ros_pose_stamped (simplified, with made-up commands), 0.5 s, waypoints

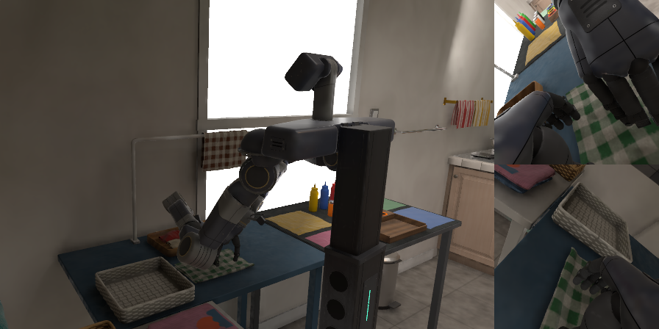R 341 87 49, 0 1 -100, 22 98 1, 62, tips 15 8 124, 21 85 125, 4 85 125, -13 86 122, -28 88 110. L 464 94 51, 0 -2 -100, 6 100 -2, 63, tips 15 -8 124, 21 -85 125, 4 -86 125, -13 -86 122, -28 -88 109. Base. Camera -634 997 706, 68 -70 -22, -71 -70 4
right_pose: {position: {x: 0.3413, y: 0.0871, z: 0.0492}, orientation: {x: 0.111, y: 0.994, z: 0.007, w: 0.001}}
right_gripper: {position: 0.0619}
right_thumb: {thumb_x: 0.0151, thumb_y: 0.0084, thumb_z: 0.1242}
right_index: {index_x: 0.0212, index_y: 0.0852, index_z: 0.1254}
right_middle: {middle_x: 0.0038, middle_y: 0.0855, middle_z: 0.1254}
right_ring: {ring_x: -0.0130, ring_y: 0.0859, ring_z: 0.1217}
right_little: {little_x: -0.0280, little_y: 0.0878, little_z: 0.1095}
left_pose: {position: {x: 0.4640, y: 0.0943, z: 0.0510}, orientation: {x: -0.032, y: -0.999, z: 0.011, w: 0.000}}
left_gripper: {position: 0.0625}
left_thumb: {thumb_x: 0.0149, thumb_y: -0.0080, thumb_z: 0.1244}
left_index: {index_x: 0.0212, index_y: -0.0854, index_z: 0.1253}
left_middle: {middle_x: 0.0037, middle_y: -0.0856, middle_z: 0.1255}
left_ring: {ring_x: -0.0126, ring_y: -0.0860, ring_z: 0.1215}
left_little: {little_x: -0.0279, little_y: -0.0878, little_z: 0.1093}
base: {forward: 0.0000, left: 0.0000, turn_left: 0.000}

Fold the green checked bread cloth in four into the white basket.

right_pose: {position: {x: 0.3469, y: 0.0982, z: 0.0431}, orientation: {x: 0.071, y: 0.997, z: 0.008, w: -0.001}}
right_gripper: {position: 0.0620}
right_thumb: {thumb_x: 0.0151, thumb_y: 0.0082, thumb_z: 0.1242}
right_index: {index_x: 0.0211, index_y: 0.0854, index_z: 0.1254}
right_middle: {middle_x: 0.0038, middle_y: 0.0857, middle_z: 0.1254}
right_ring: {ring_x: -0.0129, ring_y: 0.0860, ring_z: 0.1218}
right_little: {little_x: -0.0275, little_y: 0.0870, little_z: 0.1095}
left_pose: {position: {x: 0.4700, y: 0.0810, z: 0.0432}, orientation: {x: -0.068, y: -0.998, z: 0.010, w: 0.000}}
left_gripper: {position: 0.0628}
left_thumb: {thumb_x: 0.0151, thumb_y: -0.0076, thumb_z: 0.1243}
left_index: {index_x: 0.0211, index_y: -0.0858, index_z: 0.1253}
left_middle: {middle_x: 0.0037, middle_y: -0.0858, middle_z: 0.1255}
left_ring: {ring_x: -0.0126, ring_y: -0.0862, ring_z: 0.1216}
left_little: {little_x: -0.0277, little_y: -0.0870, little_z: 0.1094}
base: {forward: -0.0006, left: 0.0000, turn_left: 0.000}
